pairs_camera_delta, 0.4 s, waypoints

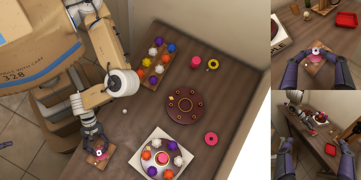R -436 257 1110, 87 1 49, 26 84 -47, 126, tips 0 -74 146, 0 74 147. L -153 259 1333, 19 86 47, -97 25 -6, 18, tips 0 18 145, 0 -17 146. Base. Camera 1422, 0 -27 -96

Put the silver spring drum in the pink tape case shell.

R: position x=+0 y=+0 z=+0 rotation rx=-0.1 ry=+0.0 rz=+0.0 | L: position x=+1 y=+0 z=+2 rotation rx=+0.1 ry=-0.2 rz=+0.5 grip=-15 thumb thumb_x=+0 thumb_y=-10 thumb_z=-4 index index_x=+0 index_y=+15 index_z=-5 | base forward=+0 left=+0 turn_left=+0.0
